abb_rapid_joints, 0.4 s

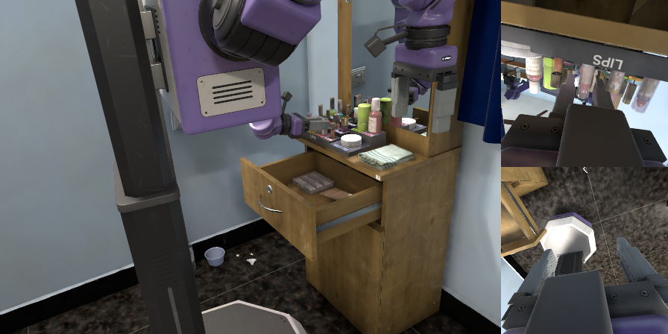R joints 153 47 26 135 -47 -69 77, 366 -214 919, 0 0 -100, 0 -100 0, 94. L joints 74 65 38 105 -81 83 125, 478 356 723, 98 -2 -17, 2 100 0, 29. Torso joints 701. Base. Camera -116 -764 1159, 26 87 -41, 94 -33 -9
T_ROB_R: MoveAbsJ [153.3,46.6,25.9,134.8,-46.8,-69.1,77.0], vmax, fine, tool0;
T_ROB_R: g_MoveTo 94.0;
T_ROB_L: MoveAbsJ [73.6,65.0,37.6,105.4,-81.0,82.8,125.1], vmax, fine, tool0;
T_ROB_L: g_MoveTo 29.2;
Set_torso [700.9];
Set_base [0.0,0.0,0.0];

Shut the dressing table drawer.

T_ROB_R: MoveAbsJ [153.4,46.7,25.9,135.0,-46.8,-69.1,77.1], vmax, fine, tool0;
T_ROB_L: MoveAbsJ [75.0,69.6,36.2,110.7,-83.6,83.3,122.6], vmax, fine, tool0;
Set_base [-0.1,0.0,0.0];
